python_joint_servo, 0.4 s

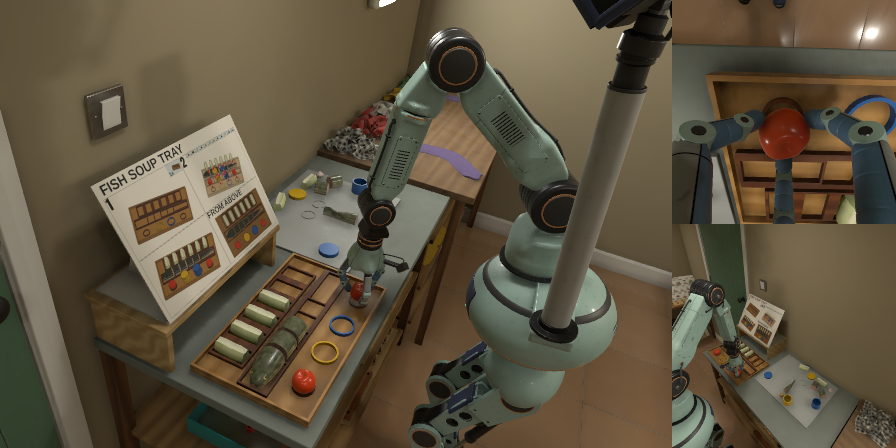R joints -20 35 129 -15 10 -26, 327 129 48, 0 0 -100, 49 87 0, 43, tips 0 -30 146, 26 15 146, -25 14 146. Torso joints 291. Base. Camera 90 1057 885, 27 -78 -56, -91 -40 11
arm.servo_j([-0.350, 0.609, 2.256, -0.265, 0.166, -0.448])
arm.gripper.move(0.043)
arm.move_thumb(0.000, -0.030, 0.146)
arm.move_index(0.026, 0.015, 0.146)
arm.move_middle(-0.025, 0.014, 0.146)
torso.move(0.291)
base.move(0.000, 0.000, 0.000)

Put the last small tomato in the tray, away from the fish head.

arm.servo_j([-0.349, 0.636, 2.249, -0.302, 0.146, -0.412])
arm.gripper.move(0.029)
arm.move_thumb(0.000, -0.023, 0.144)
arm.move_index(0.018, 0.008, 0.143)
arm.move_middle(-0.017, 0.009, 0.143)
